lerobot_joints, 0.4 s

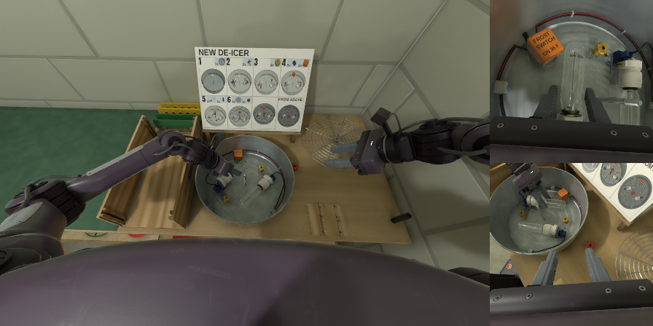R joints 108 97 -111 130 -52 13 -113, 411 -240 251, 32 56 -76, 87 -50 0, 43. L joints 38 42 -62 95 -52 -13 -101, 469 54 44, 15 -56 -82, -66 -67 34, 41. Torso joints 851. Base. Camera 122 1 686, 51 2 -86, 3 -100 0
{"right_j1.pos": 107.9, "right_j2.pos": 96.7, "right_j3.pos": -111.1, "right_j4.pos": 130.0, "right_j5.pos": -52.1, "right_j6.pos": 13.4, "right_j7.pos": -113.2, "right_grip.pos": 39, "left_j1.pos": 38.4, "left_j2.pos": 42.2, "left_j3.pos": -61.6, "left_j4.pos": 94.9, "left_j5.pos": -52.2, "left_j6.pos": -12.7, "left_j7.pos": -101.4, "left_grip.pos": 38, "t1.pos": 850.8, "forward.pos": 0.0, "left.pos": 0.0, "turn_left.pos": 0.0}

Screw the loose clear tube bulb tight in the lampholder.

{"right_j1.pos": 107.8, "right_j2.pos": 96.6, "right_j3.pos": -111.1, "right_j4.pos": 130.0, "right_j5.pos": -52.1, "right_j6.pos": 13.4, "right_j7.pos": -113.2, "right_grip.pos": 39, "left_j1.pos": 39.0, "left_j2.pos": 41.3, "left_j3.pos": -71.4, "left_j4.pos": 106.0, "left_j5.pos": -39.5, "left_j6.pos": -45.0, "left_j7.pos": -110.3, "left_grip.pos": 38, "t1.pos": 850.7, "forward.pos": 0.0, "left.pos": -0.1, "turn_left.pos": 0.0}
